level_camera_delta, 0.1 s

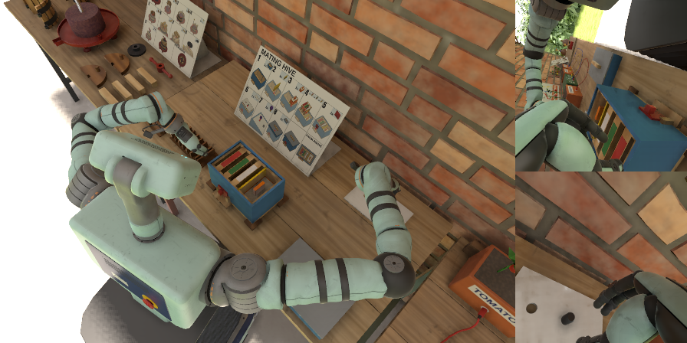R 395 952 511, -1 100 -1, 95 1 32, 37, tips 13 14 105, 18 63 105, 3 64 105. L -177 871 629, 34 90 27, -68 4 73, 14, tips 13 -21 104, 13 -58 105, 6 -37 62. Base. Camera 1071, 0 85 53, 100 0 0

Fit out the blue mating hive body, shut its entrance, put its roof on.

R525534509501508499493t500502500i500498500m500498500 L451499524500500501501t500500500i500500500m500500500 B500500500
